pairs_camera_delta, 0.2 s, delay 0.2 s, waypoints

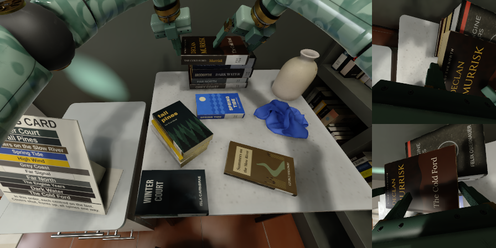R 154 -256 508, -32 17 93, 95 6 32, 110. L -25 -256 533, 18 41 90, 98 -9 -16, 0. Base. Head 9 52. Camera 1188, 0 -62 -78

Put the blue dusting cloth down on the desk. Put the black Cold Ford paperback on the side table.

R: position x=-12 y=+0 z=-4 rotation rx=+0.3 ry=-2.1 rz=+0.4 grip=-2 | L: position x=+9 y=+2 z=-5 rotation rx=+0.2 ry=+2.1 rz=+0.4 | base forward=-8 left=+7 turn_left=-0.2 | head pan=-0.5 tilt=-0.1
